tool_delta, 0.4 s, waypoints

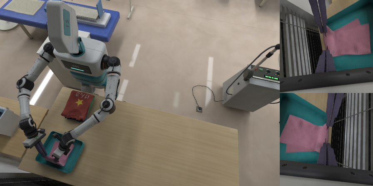R -628 1188 122, 21 76 -61, -26 -56 -79, 3. L -538 1187 93, -51 77 -39, 25 57 79, 2. Base. Camera 2100, 2 89 46, 100 -2 0

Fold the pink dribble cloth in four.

R501486499508500503497 L500514499492500497498 B500500500
